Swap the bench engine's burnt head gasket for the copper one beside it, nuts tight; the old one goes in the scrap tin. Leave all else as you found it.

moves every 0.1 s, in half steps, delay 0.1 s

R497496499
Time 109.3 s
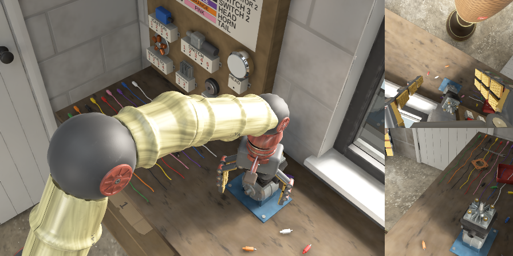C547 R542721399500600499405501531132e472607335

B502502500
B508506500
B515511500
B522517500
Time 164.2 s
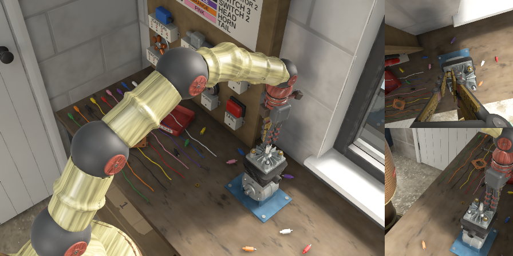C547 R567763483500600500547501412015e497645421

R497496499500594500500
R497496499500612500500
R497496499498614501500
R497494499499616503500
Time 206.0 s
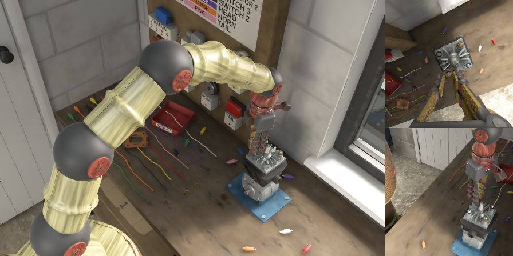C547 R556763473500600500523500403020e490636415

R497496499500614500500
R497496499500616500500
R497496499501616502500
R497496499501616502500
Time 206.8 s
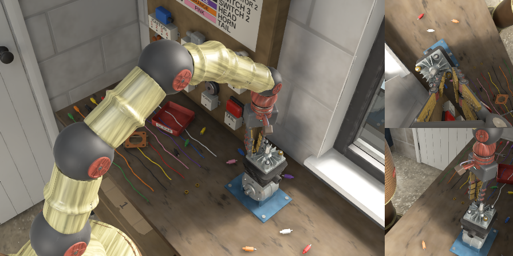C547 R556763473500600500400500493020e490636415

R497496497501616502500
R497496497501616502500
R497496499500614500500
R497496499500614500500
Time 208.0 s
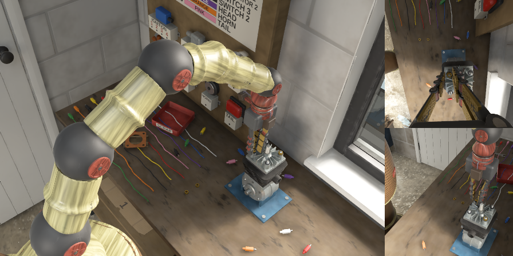C547 R556763473500600500583500556020e490636415

R497496499501608502500
R497496499501566502500
R497496497500524500500
hold
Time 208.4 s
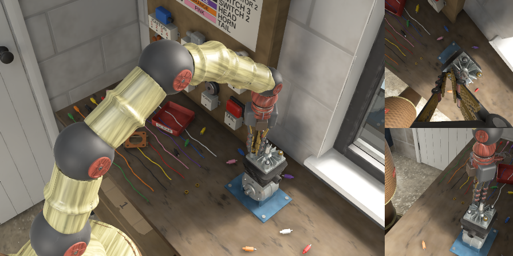C547 R556763473500600500600500497012e490636415

hold
hold
hold
R497496497500450500500
R497496497499402498500
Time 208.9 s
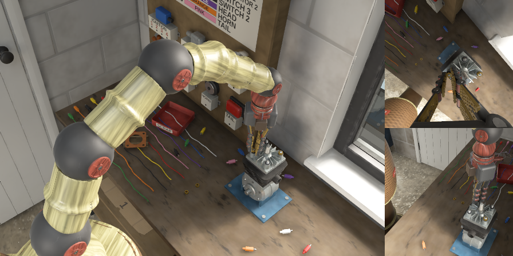C547 R556763473500600500600500496011e490636415

R497496497499386498500
R497496497500384500500
R497496497500384500500
R497496497499384498500
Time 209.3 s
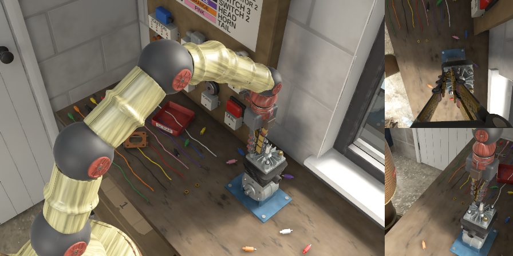C547 R556763473500600500573500569011e490636415

R497496497499384498500
R497496497500386500500
R495496498500386500500
R495496498500384500500
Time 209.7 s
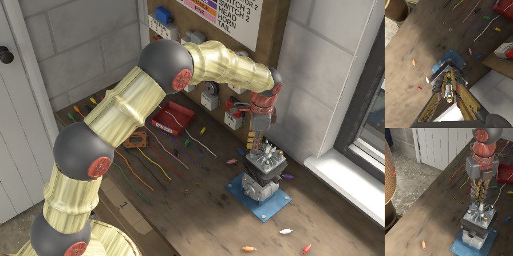C547 R556763473500600500494500600011e490636415

R495496498500384500500
R495496498500386500500
R495496498499386498500
R495496498499384498500
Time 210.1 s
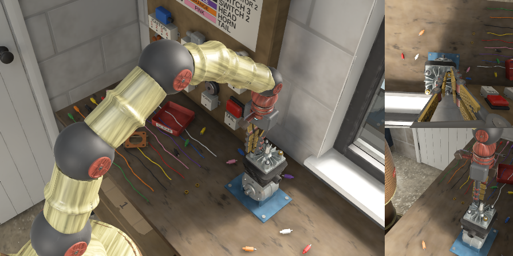C547 R556763473500600500420500560011e490636415

R495496498500384500500
R495496498500384500500
R494496496500384500500
R494496496500386500500
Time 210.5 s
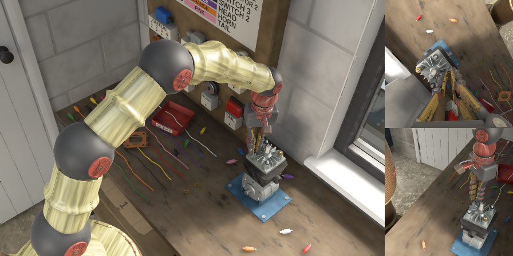C547 R556763473500600500403500477011e490636415

R494496496499386498500
R494496496499384498500
R494496496500384500500
R494496496500384500500
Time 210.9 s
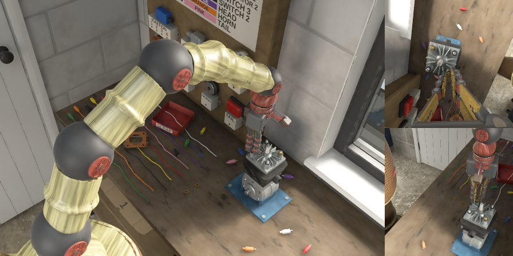C547 R556763474501600500455500411011e489635415

R496496495500384500500
R496496495499392498510
R496496495499432498509
R496496495500474500500
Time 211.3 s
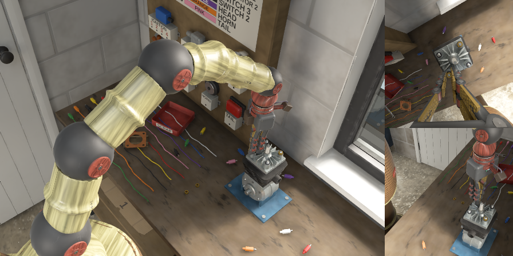C547 R556763474500600500538500407011e489635415

hold
R498496501500512500500
R498498501500552500500
R498498501500592500500
